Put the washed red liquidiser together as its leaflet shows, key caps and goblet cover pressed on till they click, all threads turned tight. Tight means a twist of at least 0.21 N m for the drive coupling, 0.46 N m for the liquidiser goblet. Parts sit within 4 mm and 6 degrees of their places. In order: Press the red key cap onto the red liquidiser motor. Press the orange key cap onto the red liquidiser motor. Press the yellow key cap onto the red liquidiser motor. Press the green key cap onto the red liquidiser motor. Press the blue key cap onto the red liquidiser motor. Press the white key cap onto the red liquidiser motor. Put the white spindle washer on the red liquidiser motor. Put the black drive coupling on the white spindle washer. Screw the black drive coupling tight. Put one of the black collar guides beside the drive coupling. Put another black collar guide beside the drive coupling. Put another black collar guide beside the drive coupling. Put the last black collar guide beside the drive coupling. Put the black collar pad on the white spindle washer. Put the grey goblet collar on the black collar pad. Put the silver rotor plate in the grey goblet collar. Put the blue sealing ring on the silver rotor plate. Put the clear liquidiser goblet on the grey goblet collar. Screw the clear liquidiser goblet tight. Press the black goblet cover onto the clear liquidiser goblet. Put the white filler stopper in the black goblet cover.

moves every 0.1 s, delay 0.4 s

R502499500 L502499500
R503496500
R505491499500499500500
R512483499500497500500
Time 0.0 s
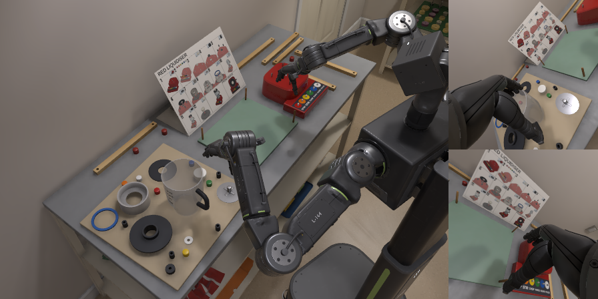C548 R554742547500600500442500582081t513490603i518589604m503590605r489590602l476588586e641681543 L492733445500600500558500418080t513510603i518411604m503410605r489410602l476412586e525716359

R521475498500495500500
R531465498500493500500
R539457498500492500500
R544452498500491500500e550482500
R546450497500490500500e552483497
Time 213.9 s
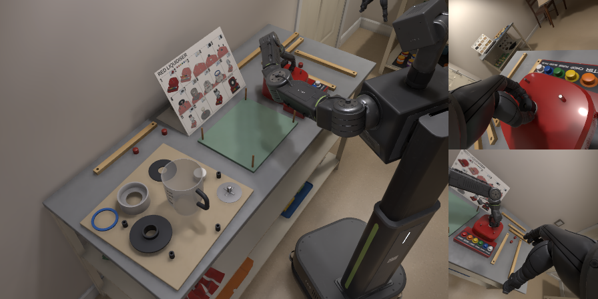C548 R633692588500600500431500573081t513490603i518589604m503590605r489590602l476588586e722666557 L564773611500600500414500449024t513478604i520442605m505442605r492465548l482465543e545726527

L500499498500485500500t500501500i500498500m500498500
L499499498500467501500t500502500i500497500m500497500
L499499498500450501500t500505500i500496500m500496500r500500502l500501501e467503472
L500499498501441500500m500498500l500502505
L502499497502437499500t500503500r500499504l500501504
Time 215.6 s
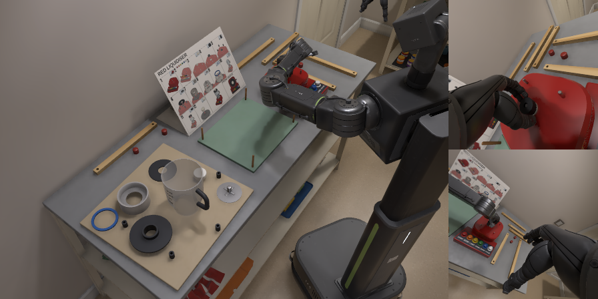C548 R633692588500600500431500573081t513490603i518589604m503590605r489590602l476588586e722666557 L564773611500600500543500410036t513485604i520436606m505437605r491466556l482467550e537726521

L500499498500502500500t500495500i500505500m500505500
L500500498500504500500t500499500i499502500m500501500
L500500498500509500500t500490498i499506498m500505498r500500498l500500499
L500500498499525500500t501481494i498511496m500509496l500500498
L500500498499542500500t502475491i498515495m500512495r500500497
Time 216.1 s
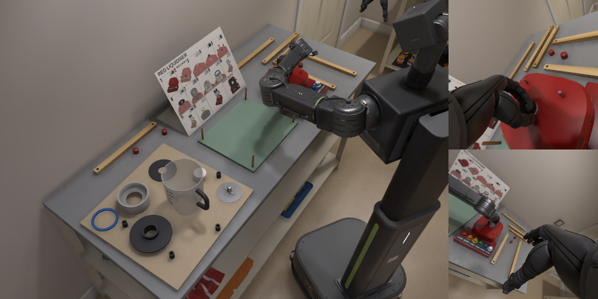C548 R633692588500600500431500573081t513490603i518589604m503590605r489590602l476588586e722666557 L564773611500600500542500409028t513481605i520440606m505440605r491466556l482467550e538726522

L500499498500556500500l501500498e487496489
L500499498501561499500t502477492i498516496m500513496r500500498l501499498
L500499498501563499500r500500498
L500499498501563499500r500500498l500500498
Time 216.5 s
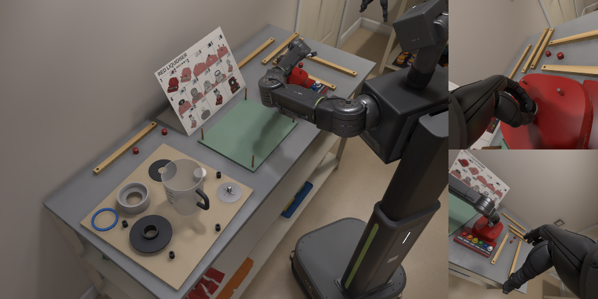C548 R633692588500600500431500573081t513490603i518589604m503590605r489590602l476588586e722666557 L564773611500600499533500406024t513479604i520441605m505442605r491466555l482467549e536726520

L501499498501564499500t502480493i499515496m500512496r500500498l500500498
L501499498501561499500t502483495i499512497m500510497r500500498
L502499498501545498500t501486496i499511497m500508497r500499498l500500498
L502499497501526499500t501488497i499510498m500507498r500499498
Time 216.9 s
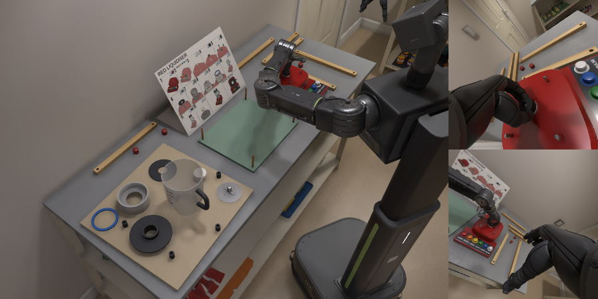C548 R633692588500600500431500573081t513490603i518589604m503590605r489590602l476588586e722666557 L563773611499600498463498407023t513477604i520441606m505442605r491466552l482466547e534726519

Lt501489497i499508498m500506498r500499498l500499498
Lt501489497m500505498
Lr500499499
Lt502486497i499509498m501506498
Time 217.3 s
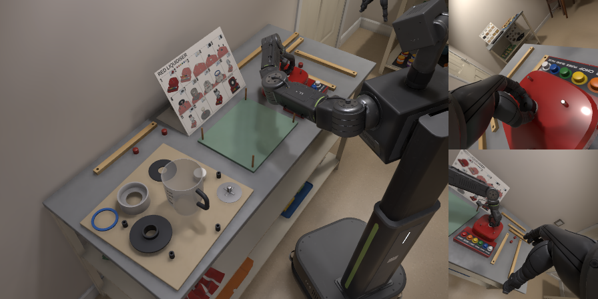C548 R633692588500600500431500573081t513490603i518589604m503590605r489590602l476588586e722666557 L563773611500600500416500445023t513479604i520442605m505443605r492466549l482466544e544726527

Lt501493499i499504499m500503499
L500499497499499500500t501500500i500499500m500500501r500501500
L500499497499498500500t500501500m500499500
L500499497500496500500t500501500i500498500m500498500
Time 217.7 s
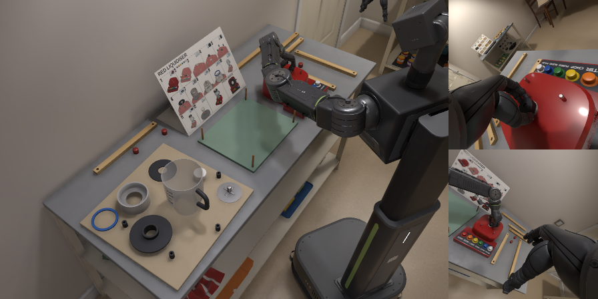C548 R633692588500600500431500573081t513490603i518589604m503590605r489590602l476588586e722666557 L563773611500600500414500450024t512479604i520442605m504442605r492465548l482465543e545726527

L500499498500485501500t500502500i500498500m500498499
L500500498500467501500t501503500i500497500m500498500
L500500498500450500500t501504500i500496500m500496500r500500502l500501503e467499473
L500499497501440500500m501497500r500499504
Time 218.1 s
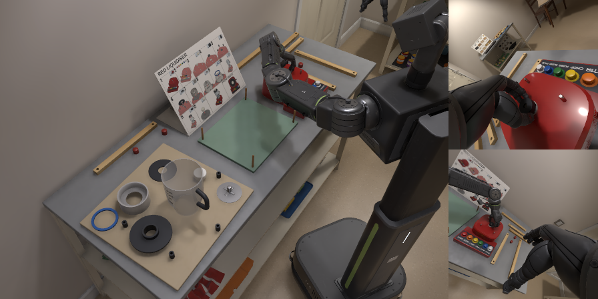C548 R633692588500600500431500573081t513490603i518589604m503590605r489590602l476588586e722666557 L563773611500600499414500449027t511481604i520441606m504441606r492466548l482465543e545726527

L501498497502437499500i500499500r500500504l501501505
L502499498502436499500
L502499499502435499500r500500502l500500502
L502499500502435499500r500500502l500500501
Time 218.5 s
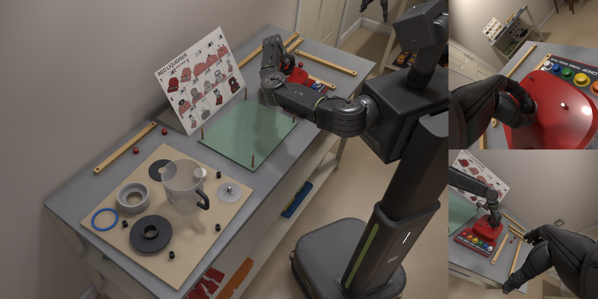C548 R633692588500600500431500573081t513490603i518589604m503590605r489590602l476588586e722666557 L563773611498600498432498427033t512483604i520438606m504438605r492466548l482465543e538727522

L501497501502445500500l500500501
L500497500502464500500r500500502l500500501
L500498499
L500499498500494501500l500500501
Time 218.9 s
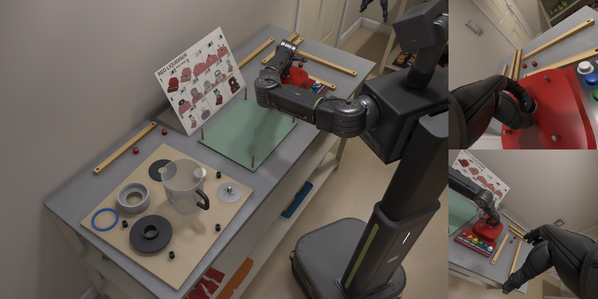C548 R633692588500600500431500573081t513490603i518589604m503590605r489590602l476588586e722666557 L563774610499600498495498400036t512485604i520436606m505436605r492466552l482466548e533724518

Lr500501501
hold
Ll501501500
Lt500497500i500504500m500503500
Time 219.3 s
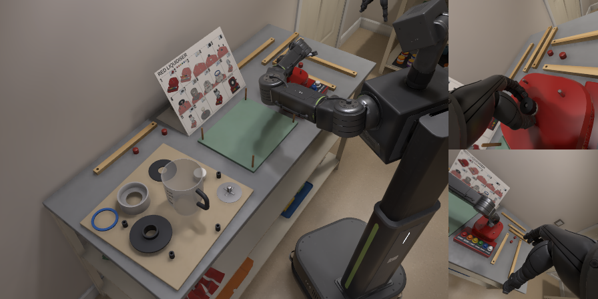C548 R634692588500600500431500573081t513490603i518589604m503590605r489590602l476588586e722666557 L564773610500600500542500409036t512485604i520436606m505436605r492466555l482466549e537725522

Lt500495500i500506500m500505500
L499500499500501500500i500506500
L499500499500502500500t500496500i500501500m500505500
Lt501500500i499503499m500501500
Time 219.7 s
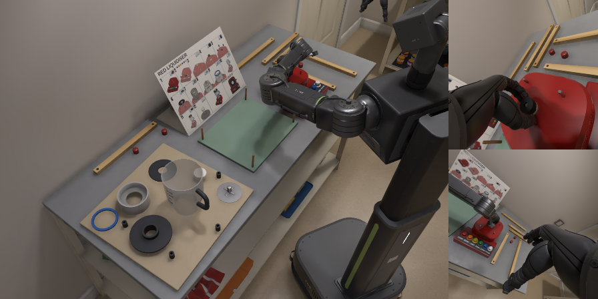C548 R633692588500600500431500573081t513490603i518589604m503590605r489590602l476588586e722666557 L564773610500600500543500410035t512485604i520437606m505437605r492467555l482467550e537725522

L500499498500504500500t501494499i499506499m500503499r500499499
L500499498500509500500t502485496i499510498m500507498r500500498l500500498
L500499498500525499500t502478493i499513496m499510496r500500497
L501499498500542499500t502479493i498514496e487496489
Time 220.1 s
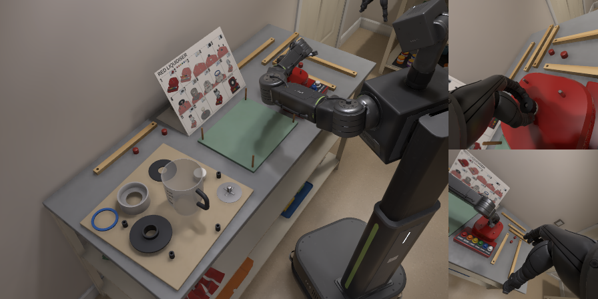C548 R633692588500600500431500573081t513490603i518589604m503590605r489590602l476588586e722666557 L563773611499600500542500409027t512480604i520440606m505441605r492467555l483467550e537725522

L501499498500555499500t501481494r500500498l501500498
L501499498500561499500t502480494i498515496m500510497r500500498
L500499498501563499500t503478492i498517495m501512496r500500498l501500498
L500499498501564499500r500500498l500500498
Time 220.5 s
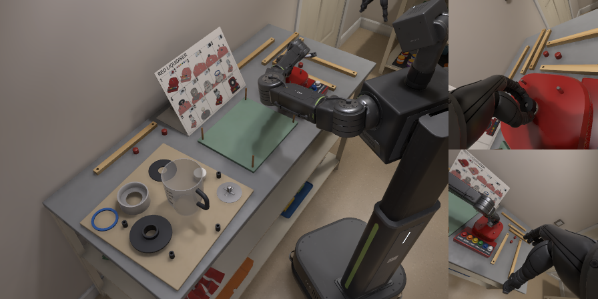C548 R633692588500600500431500573081t513490603i518589604m503590605r489590602l476588586e722666557 L563773610500600499528499404023t513478604i520441605m505443605r492467553l482467548e536725521

L501499498501564499500t503481493i498515496m500512496r500500498
L501499498501561499500t503483494i499514496m500511496r500500498l500500498
L502499497501545498500t502485495i499513497m500510497r500499498l500499499
Lt502486496m500508497l500499499
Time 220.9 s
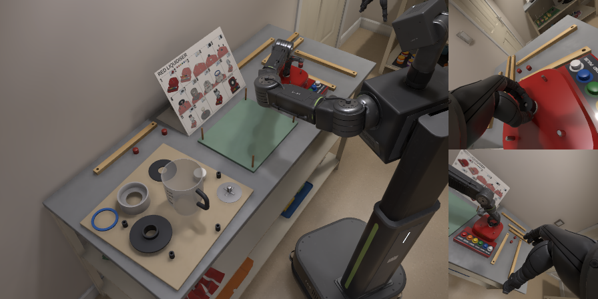C548 R633693588500600500431500573081t513490603i518589604m503590605r489590602l476588586e722666557 L563773611499600498463498407022t512477604i520441606m505442605r492467551l483467546e533724518

L502499496500511499500t502486496i498512497
Lt503486497i498510498m500506498r499499499l500499499
Lt503487497
hold
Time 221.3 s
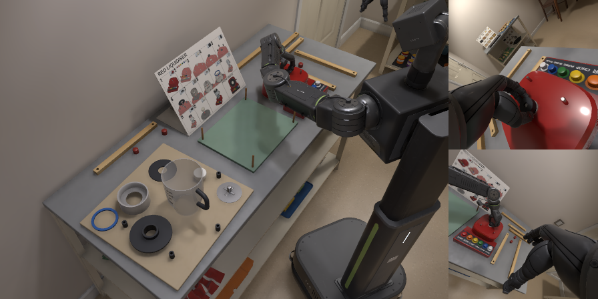C548 R634693588500600500431500573081t513490603i518589604m503590605r489590602l476588586e722666557 L563773611500600500417500445023t512478604i521442605m505443605r492466548l482467544e542725525

Lt504487497r500499499l500499500
L500499496500499500500t502493499i500505499m500503499r500499500
Lt500499500i500499500m500500501r500501500l500501500
L500499496500498500500t500501500m500499500r500501500l500501500
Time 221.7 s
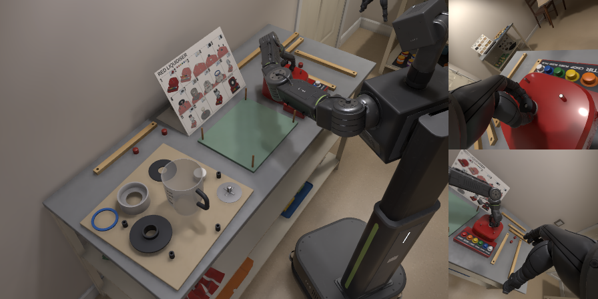C548 R633692588500600500431500573081t513490603i518589604m503590605r489590602l476588586e722666557 L563773611500600500414500450023t511479604i520442606m505443605r491465547l482466543e545725527

L500499497500496500500t500502500i500498500m500498500
L500500498500485501500t501502500i500498500m500498499
L500500498500467501500t501503500i500498500m500498500
L500499498500450501500t501504500i500496500m500495500r500500503l501501503e467497474
L500499497500440500500m501496500
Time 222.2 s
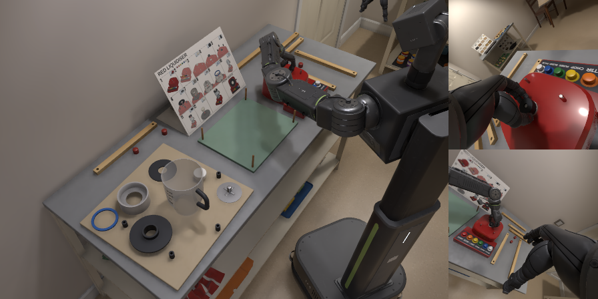C548 R633692588500600500431500573081t513490603i518589604m503590605r489590602l476588586e722666557 L563773611500600500414500449026t510480604i520441606m504441606r492466547l482466543e544725527

L501499497501437499500t501502500i500498499m501498500r500500506l501502503
L502499498502436498500t501501500l500500504
L502498499502436499500r500501503l500500503
L502498500502435500500r500500502
